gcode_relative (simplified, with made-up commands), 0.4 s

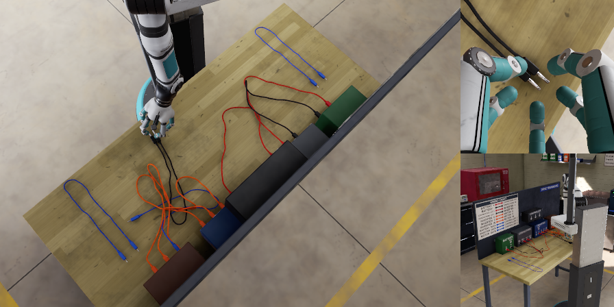R 396 -211 82, 18 -43 -89, -98 -9 -15, 45, tips 0 -31 146, 29 -10 146, 18 24 147, -18 25 146, -30 -10 147. Base. Camera 952 -174 1351, -27 15 -95, 37 93 4

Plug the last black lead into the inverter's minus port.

G91 G1 X-17.3 Y-10.1 Z-18.9 A2.0 B1.1 C-10.2 S45.3
